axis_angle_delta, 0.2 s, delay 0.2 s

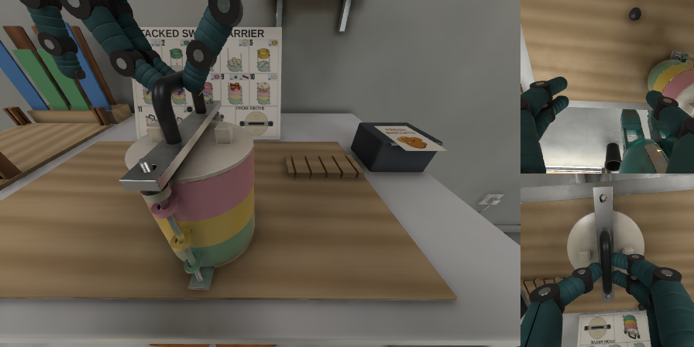R 355 67 214, -1 2 -100, 2 100 2, 6, tips 0 -13 145, 12 11 146, -12 10 147. L 404 249 217, 0 0 -100, -1 -100 0, 88, tips 0 53 146, 12 -52 147, -12 -52 146. Base. Head 0 37. Camera 195 0 234, 80 0 -60, 0 -100 0

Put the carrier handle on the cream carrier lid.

right position: -0.1 0.0 -0.9; gripper: 0.0; thumb: 0.0 2.0 -1.0; index: 0.0 -1.4 -0.6; middle: 0.0 -1.6 -0.7
left position: 0.0 0.0 0.0; gripper: 8.8; thumb: 0.0 0.1 0.0; index: 0.0 -0.1 0.0; middle: 0.0 0.0 0.0
base: 0.0 0.0 0.0
